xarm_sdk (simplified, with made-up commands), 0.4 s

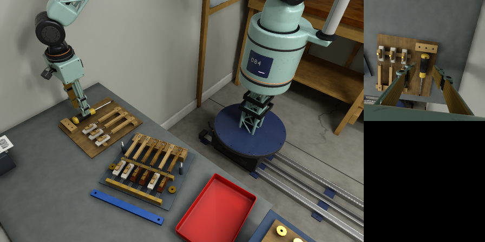R 907 -402 77, 0 0 -100, -1 -100 0, 59. Base. Camera 1207 422 785, -53 -46 -72, -66 75 1
arm.set_servo_cartesian([907.1, -401.8, 76.8, -180.0, 0.2, -0.6])
arm.set_gripper_position(283)
base.move(0.0, 0.0, 0.0)

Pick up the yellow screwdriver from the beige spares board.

arm.set_servo_cartesian([907.6, -401.8, 64.3, -180.1, -0.1, -0.6])
base.move(0.0, 0.2, 0.0)
